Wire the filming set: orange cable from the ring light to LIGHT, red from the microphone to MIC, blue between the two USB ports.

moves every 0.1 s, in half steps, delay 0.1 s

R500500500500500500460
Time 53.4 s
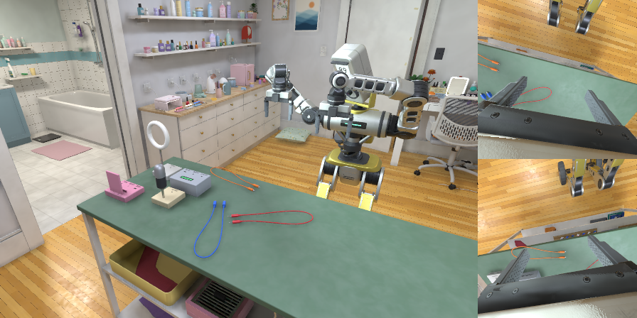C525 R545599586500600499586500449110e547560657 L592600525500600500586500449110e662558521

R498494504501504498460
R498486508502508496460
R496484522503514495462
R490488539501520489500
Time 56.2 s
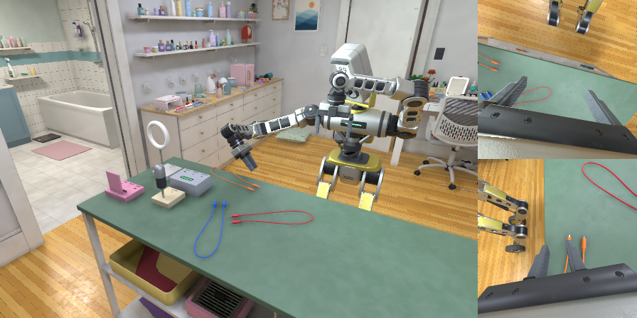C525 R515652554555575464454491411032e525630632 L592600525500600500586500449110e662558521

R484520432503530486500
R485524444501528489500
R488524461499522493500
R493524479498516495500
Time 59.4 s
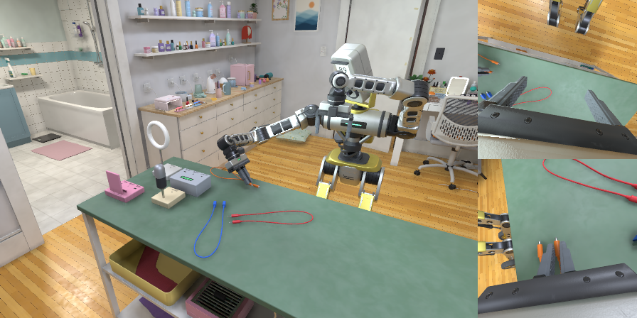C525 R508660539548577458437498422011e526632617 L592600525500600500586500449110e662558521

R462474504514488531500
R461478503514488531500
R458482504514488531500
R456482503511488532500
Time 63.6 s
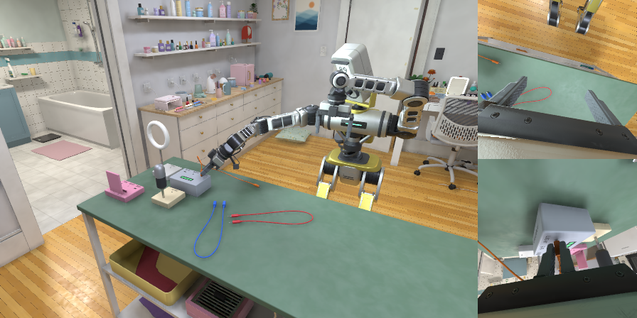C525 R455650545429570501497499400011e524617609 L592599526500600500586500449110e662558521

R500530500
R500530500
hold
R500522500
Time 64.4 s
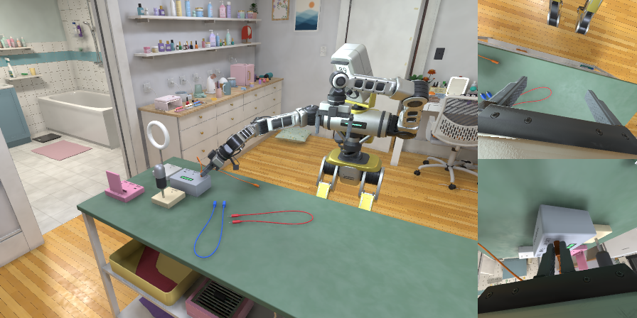C525 R454651545429571502497499400011e524617609 L592600525500600500586500449110e662558521

R502496501
hold
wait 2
R500498500
hold
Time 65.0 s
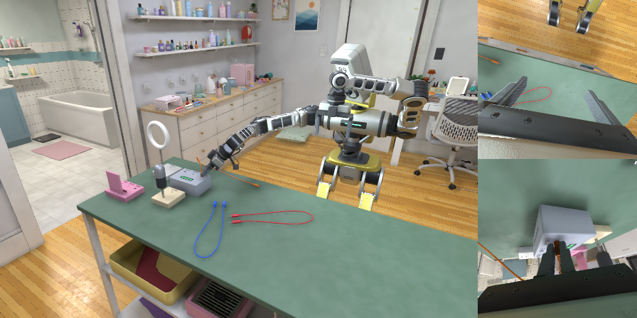C525 R454651545430571501497499400011e524617609 L592600525500600500586500449110e662558521

hold
hold
R502498501500500500521
hold
hold
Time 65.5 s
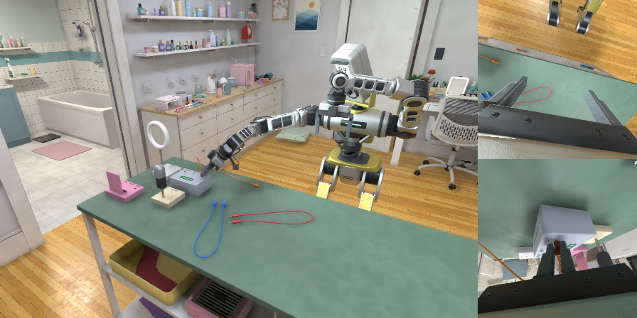C525 R455651545430571501497499400032e524617609 L592600525500600500586500449110e662558521

hold
R500496500
R504482500
R512464499
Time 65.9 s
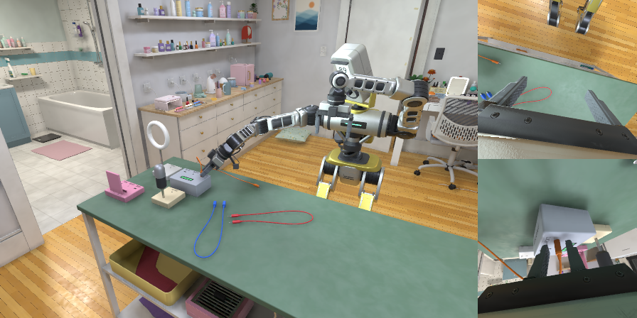C525 R455649545430571502497499400032e524616609 L592600525500600500586500449110e662558521

R519444498
R521430494498502499500
R519418489496504498500
R515416487496502498500
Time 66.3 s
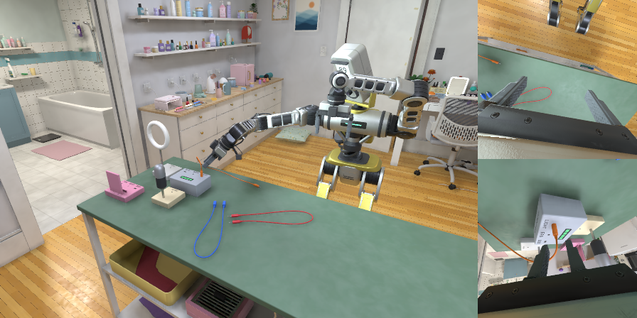C525 R459637544430572501496498400032e523612609 L592600525500600500586500449110e662558521

R514424494497498501500
R513440500501496503500
R509466509504498502500
R506486512504500500500
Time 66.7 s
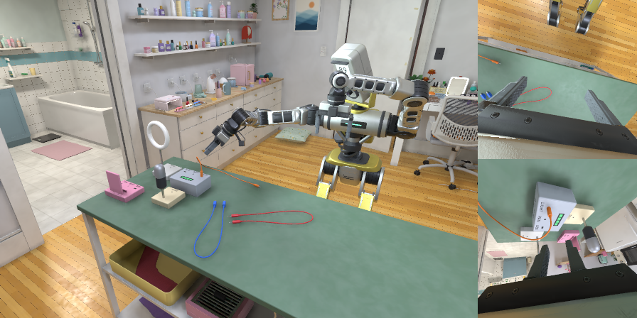C525 R462622543430571500498498400032e524606607 L592600525500600500586500449110e662558521

R502496510
hold
hold
hold
B507500500
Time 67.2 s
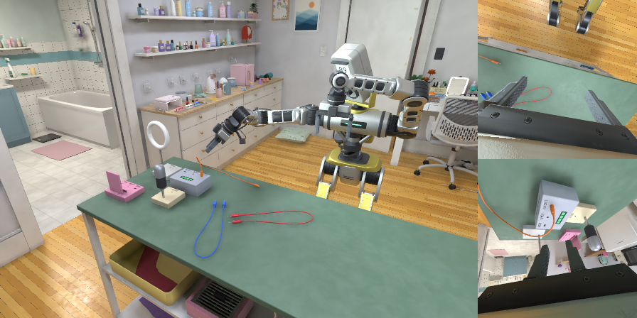C525 R462621545430571501497499400032e524605608 L592600525500600500586500449110e662558521

B521500500
B536500500
B547500500
B550500500
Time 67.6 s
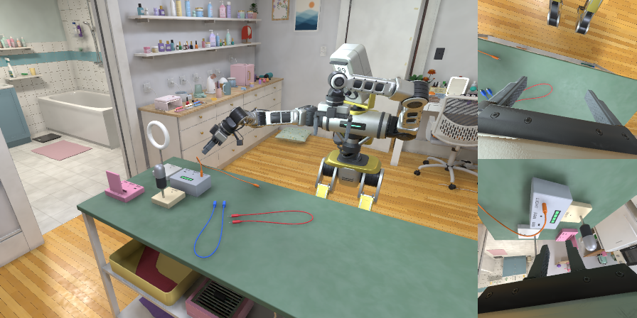C525 R458621538430571501497499400032e519605601 L587599519500600499586500449110e658558514

B546500500
B535500500
B519500500
hold
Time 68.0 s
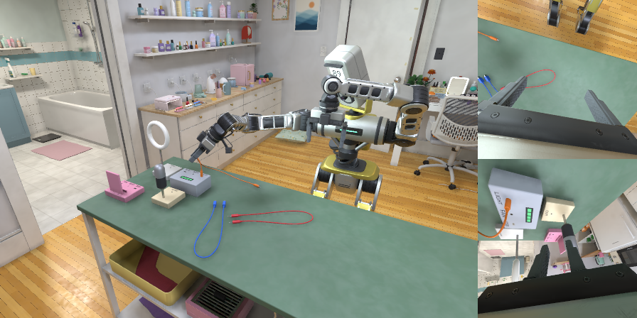C525 R447621520430571502497500400032e509605584 L577600501500600500586500449110e648558496

hold
hold
hold
hold
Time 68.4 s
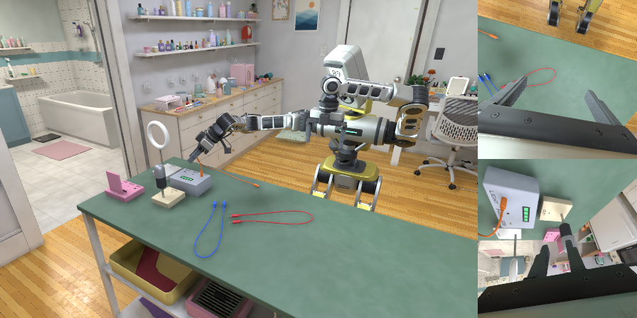C525 R447621520430571501497499400032e509605583 L577600500500600500586500449110e647558496

hold
R503486499498502495500
R509468500497504488500
R522452506495508482500
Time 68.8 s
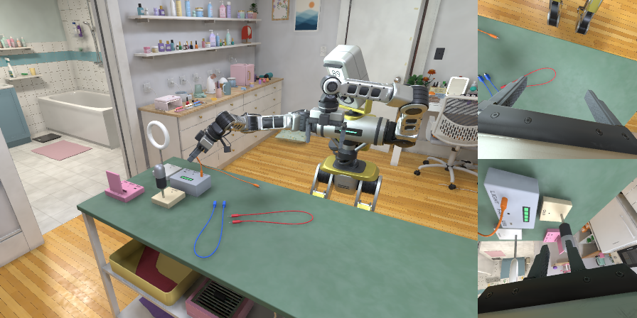C525 R447619519432573501496498400032e509604583 L577600500500600500586500449110e647558496

R534446512493510477500
R547448518490510471500
R557456521486510469500
R558472523486512469500e499480515
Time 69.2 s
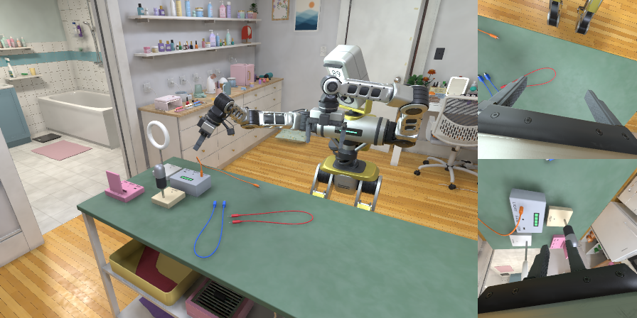C525 R456608522447585500488493401032e510597580 L577600500500600500586500449110e647558495

R558490523488512470500e496480527
R559508520489512468500e494488535
R559522520487512467500e491500538
R557534519487512467500e490508544
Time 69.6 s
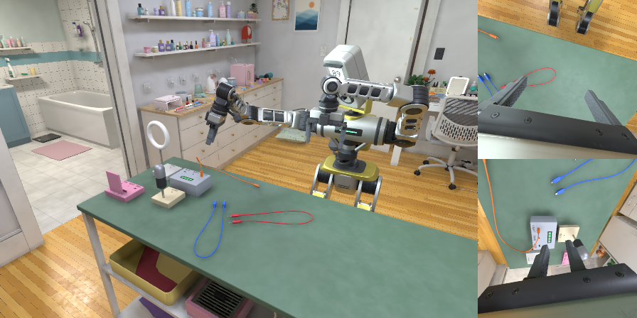C525 R469606527468595495478487403032e509594585 L577600500500600500586500449110e647558495

R555544520490512466500e492512549
R556550518490512466500e494514559
R557554519487514467500e494518564
R557558519488514465500e496526563
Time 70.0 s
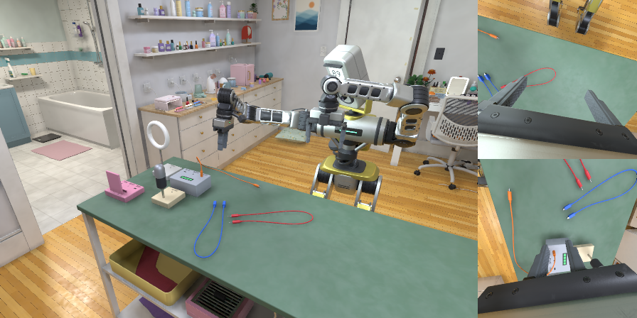C525 R481616531491599488466486407032e507596596 L577599500500600500586500449110e647558495

R555560520488512465500
R555560520488512465500
R557560521487512467500
R558560523487512467500
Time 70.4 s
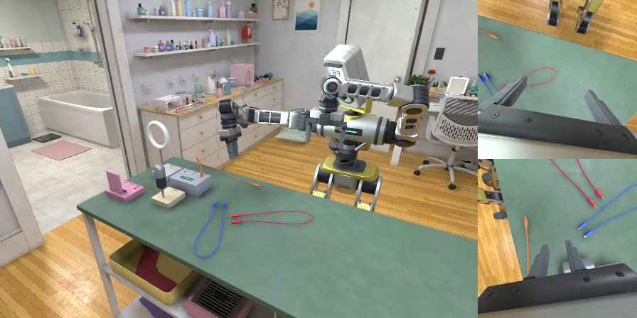C525 R494628535515597479454487412032e507602609 L577600500500600500586500449110e647558495

R558560523488512465500
R556560523488512465500
R555560524489512468500
R553560524489512468500
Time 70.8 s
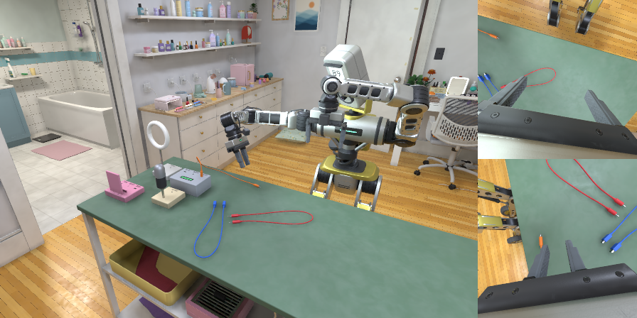C525 R506641540535588468443492418032e510607623 L577600500500600500586500449110e647558495

R551560523487512467500
R541558520487512472500
R531552515489510477500
R520544510491508482500
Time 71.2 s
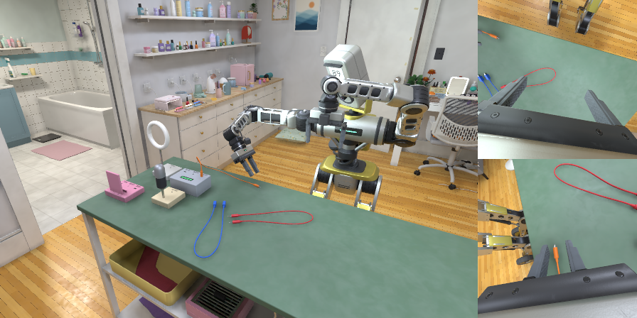C525 R516654545550575456435499424032e515607635 L577600500500600500586500449110e647558495

R511536505492504489500
R503520504495502496500
R499506502
hold
